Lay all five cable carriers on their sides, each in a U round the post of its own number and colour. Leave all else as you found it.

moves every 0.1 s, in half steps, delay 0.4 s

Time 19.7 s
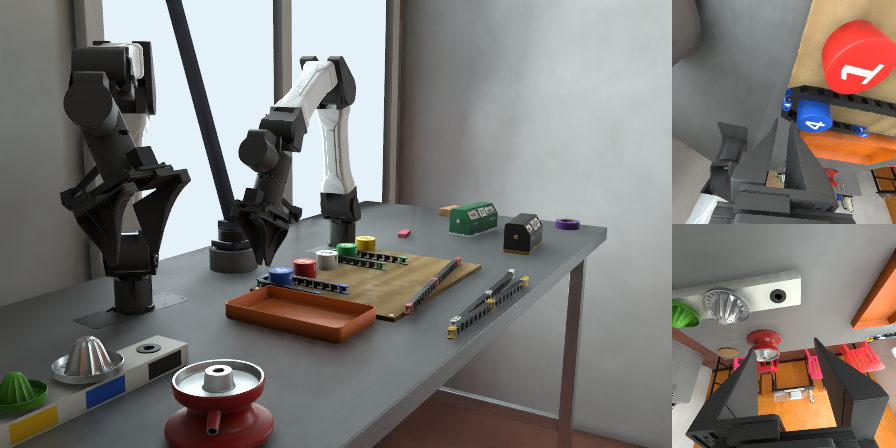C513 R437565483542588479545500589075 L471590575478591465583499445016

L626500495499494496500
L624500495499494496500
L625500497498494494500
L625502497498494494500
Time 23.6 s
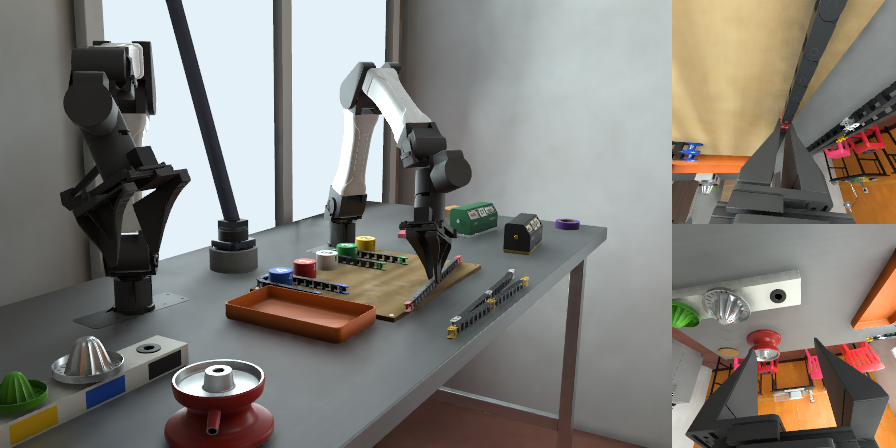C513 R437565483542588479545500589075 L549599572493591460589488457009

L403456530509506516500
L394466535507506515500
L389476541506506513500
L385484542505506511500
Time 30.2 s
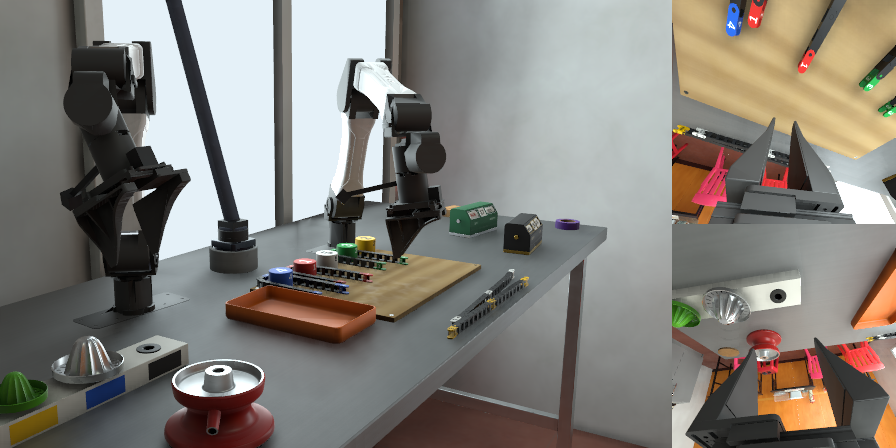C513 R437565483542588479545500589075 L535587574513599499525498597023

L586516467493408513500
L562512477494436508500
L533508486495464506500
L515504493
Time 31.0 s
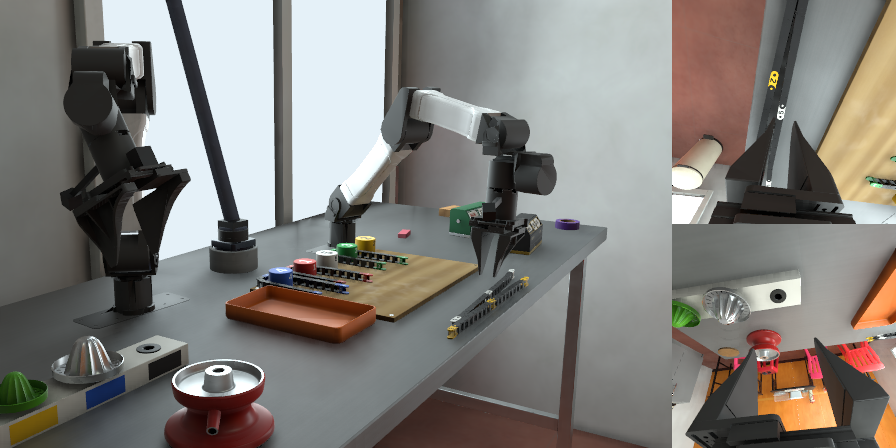C513 R437565483542588479545500589075 L570592561492600497415495552023

L496524499501500502500
L496528499
L497526499501500502500
L498522501
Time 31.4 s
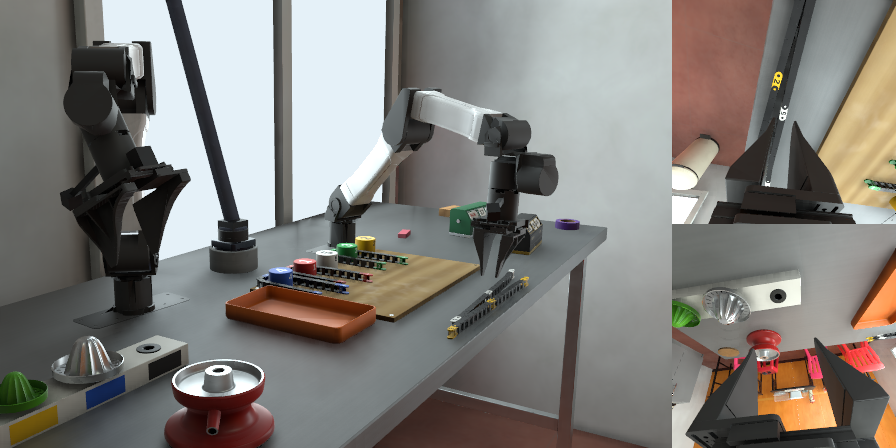C513 R437565483542588479545500589075 L570592561492600496414495550023

hold
L498508501
hold
L497502499
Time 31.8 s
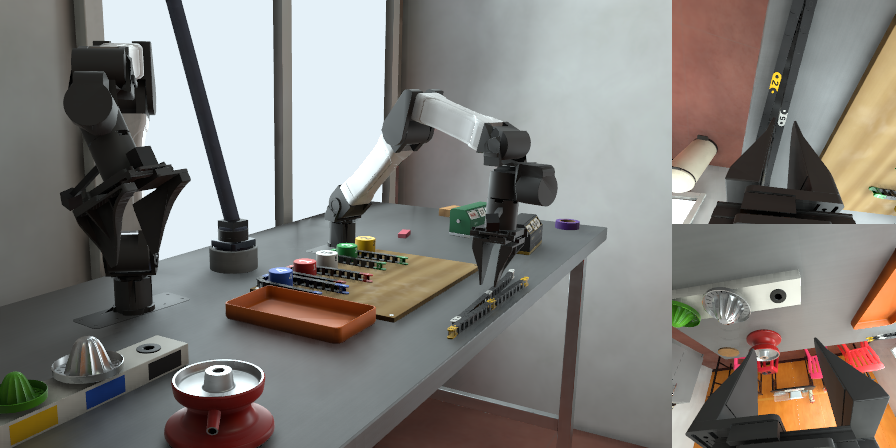C513 R437565483542588479545500589075 L570597561491600497414494550023

hold
hold
hold
L497502499
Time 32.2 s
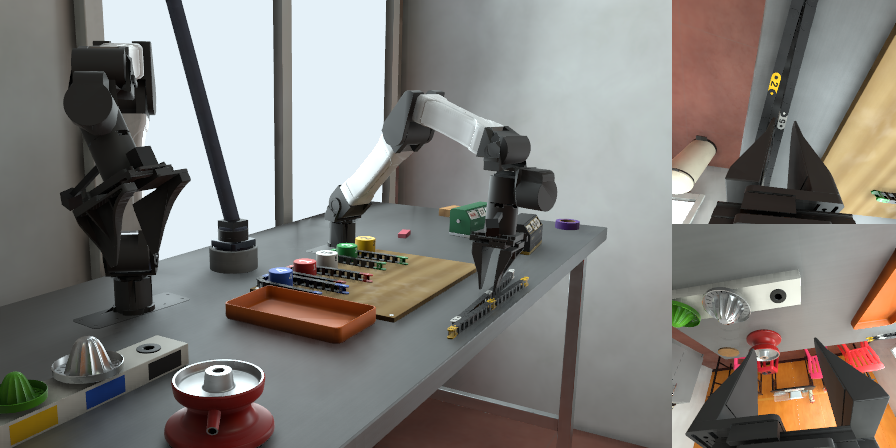C513 R437565483542588479545500589075 L570599561491600497414494550023

L498506501
L498514501
L497518499
L499516498
L499512498
L500508500
hold
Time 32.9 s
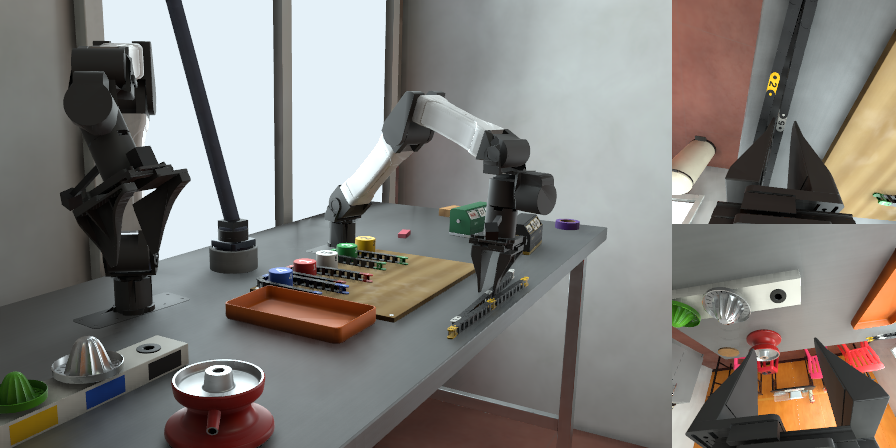C513 R437565483542588479545500589075 L569601561491600497414494550023

hold
hold
L499502498501500502477
hold
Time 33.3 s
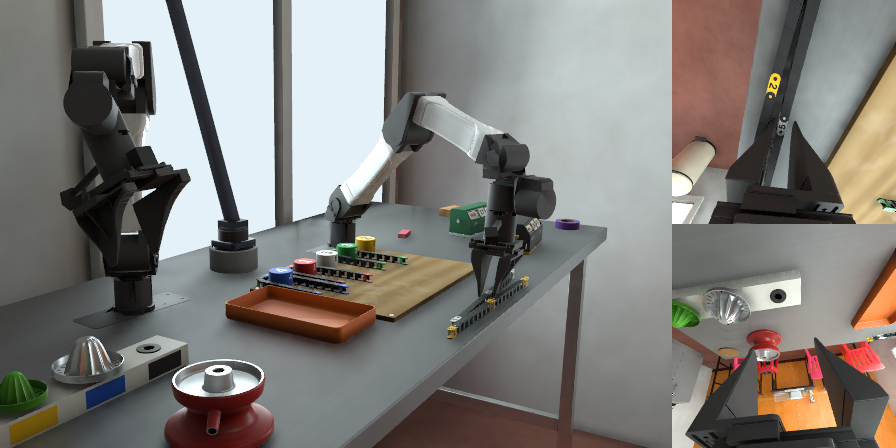C513 R437565483542588479545500589075 L570603561491600497414494550023

hold
hold
hold
hold
hold
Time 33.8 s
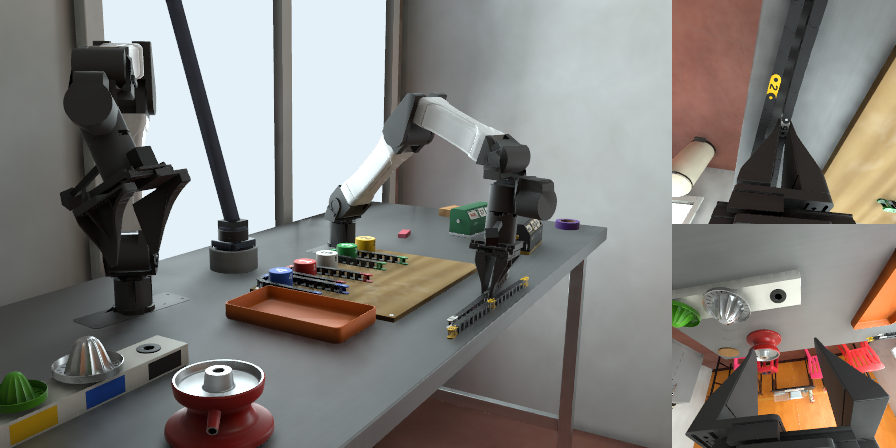C513 R437565483542588479545500589075 L570603561491600497414493550009

L500494500499500498500
L500486500499500496500
L495472504496506495500
L487458506496516495500
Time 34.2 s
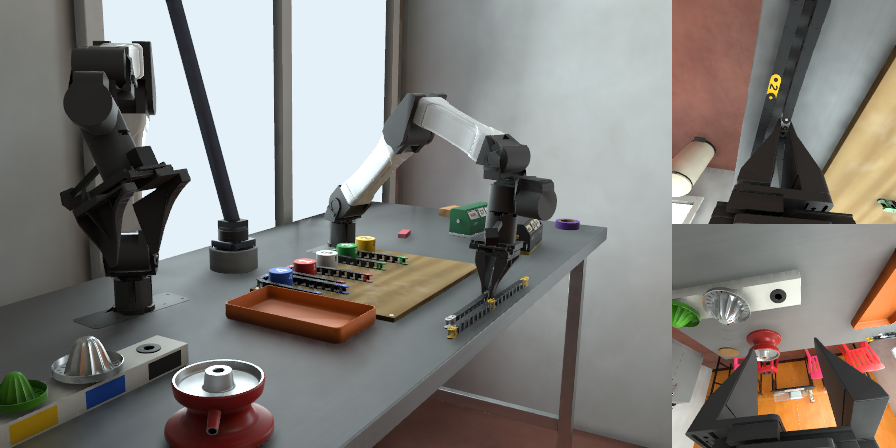C513 R437565483542588479545500589075 L570603561491600497414493550009

L476446511494532495500
L465442521494550495500
L451440532492572496500
L441446539492590496500
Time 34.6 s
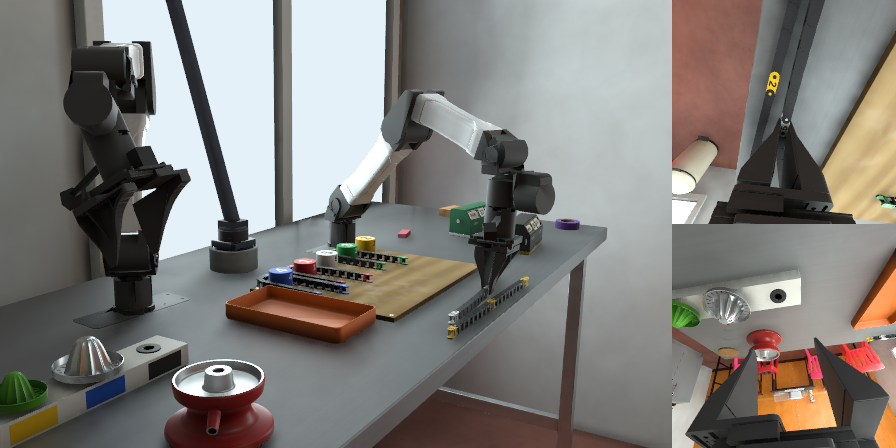C513 R437565483542588479545500589075 L569599561493600496415496553009

L436458543491604499500
L433470546492612500500
L432480550492618502500
L429484553492620502500
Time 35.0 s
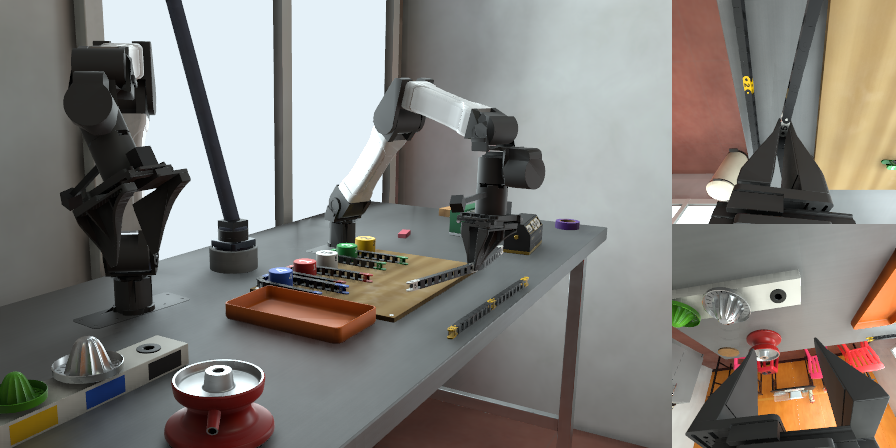C513 R437565483542588479545500589075 L563590565494600494433500575009

L423488555492622502500
L419490556491620505500
L415492558494618506500
L411494559494616508500
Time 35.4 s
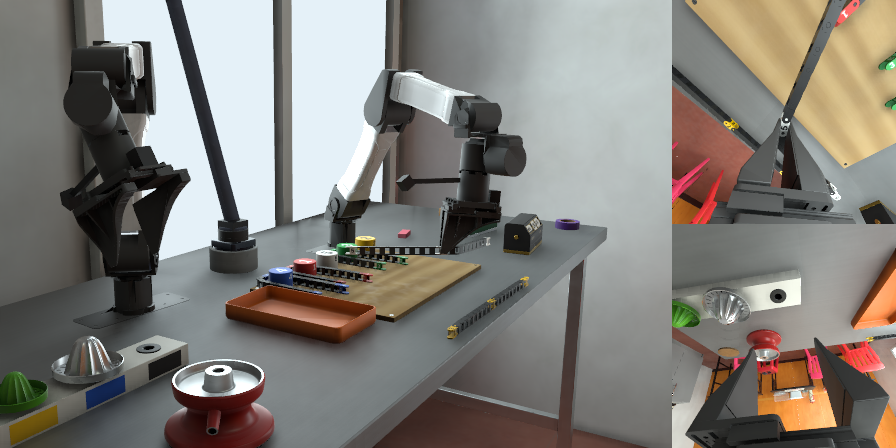C513 R437565483542588479545500589075 L550584574490599495508506599009

L409496559495608510500
L408498560497604511500
L408498560499596511500
L408498560501590510500
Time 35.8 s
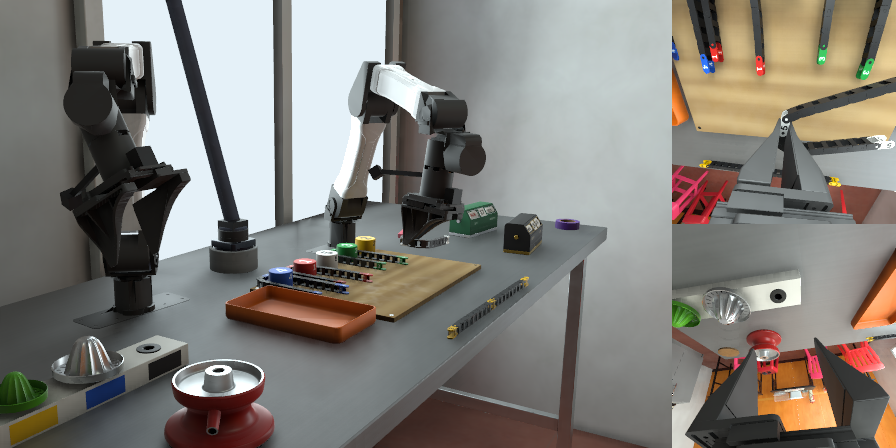C513 R437565483542588479545500589075 L534582585485599500576512564009

L407496558501580510500
L409496557501570510500
L413498556500556508500
L417498557502546506500
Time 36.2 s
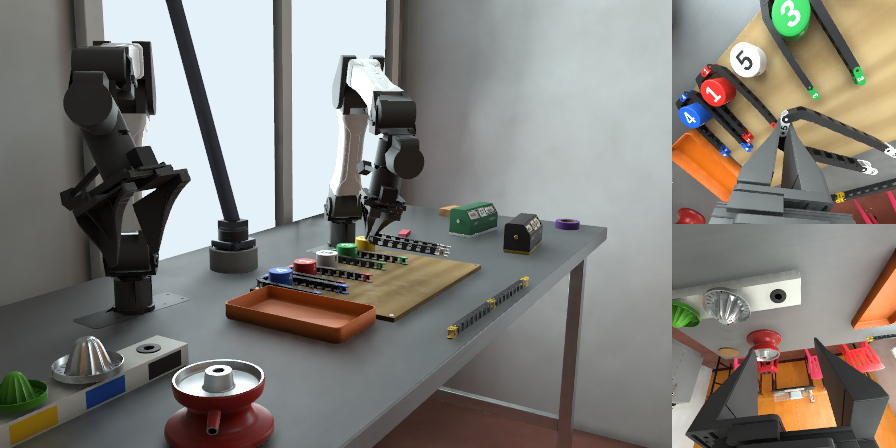C513 R437565483542588479545500589075 L517582596481598510598519503009

L422498551506534505500
L426500546506524505500
L437500538505516503500
L449500532503512503500
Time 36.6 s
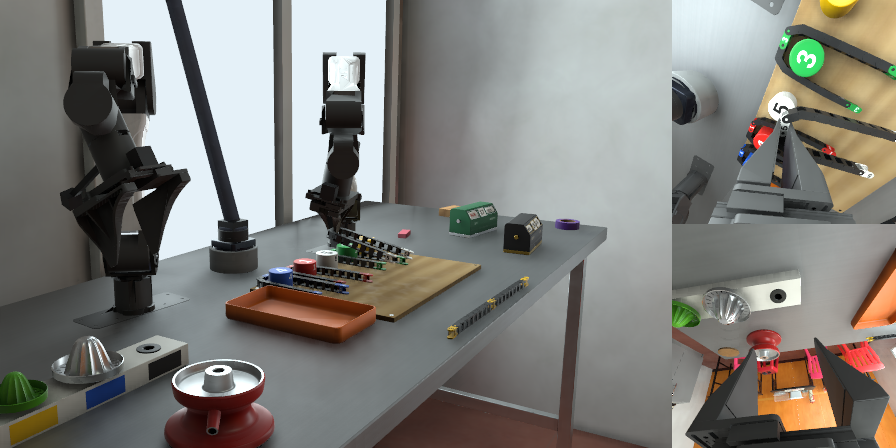C513 R437565483542588479545500589075 L500582606481597518589524462009

L463500522503508501500
L475500514503506501500
L486500509
hold
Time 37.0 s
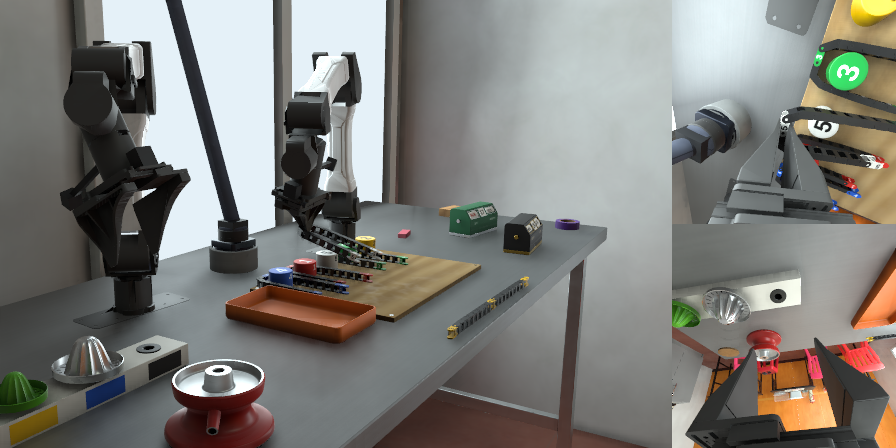C513 R437565483542588479545500589075 L487582614482596524582528449009

hold
hold
L502506499
L505512496499500498500
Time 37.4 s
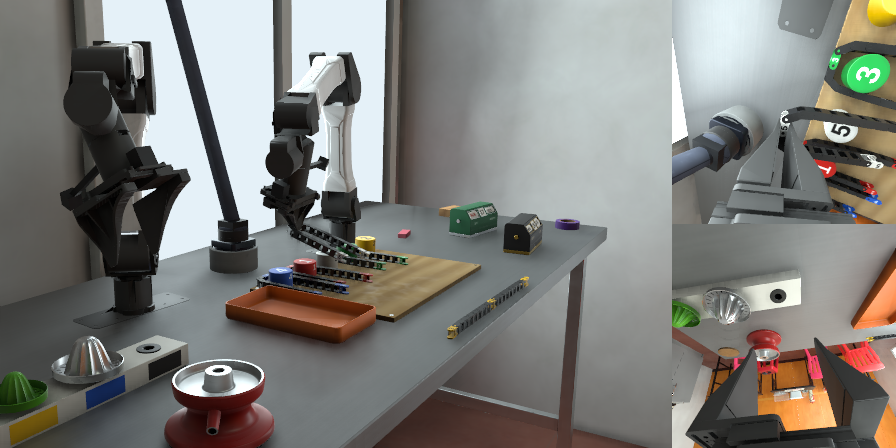C513 R437565483542588479545500589075 L483582617482595525579529446009

L511518495499500496500
L519524492498500494500
L522526489498500492500
L525526486495500491500
L527526485493500492500
